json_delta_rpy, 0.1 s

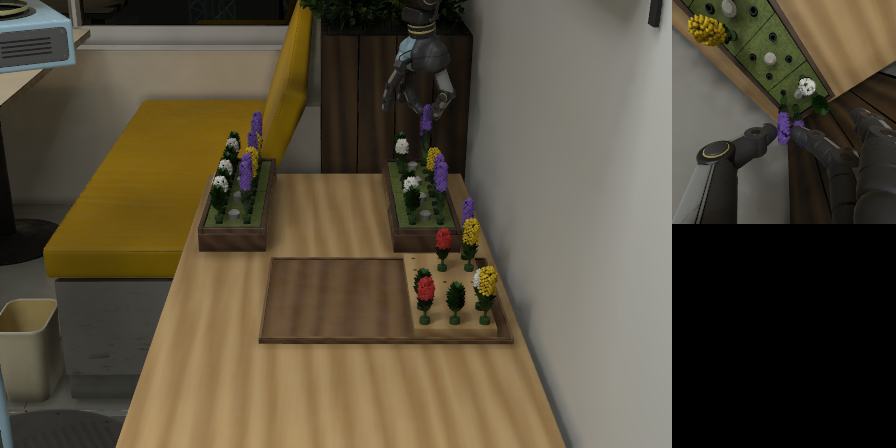R 959 -68 201, 18 7 -98, -32 95 1, 16, tips 0 -21 175, 30 95 176, 0 18 177, -30 97 176. Base. Camera -224 -1707 780, 46 80 -39, 87 -50 0

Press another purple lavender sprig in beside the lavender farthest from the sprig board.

{"arm": {"position": {"x": -0.1, "y": -0.2, "z": -5.1}, "grip": 0.01}}
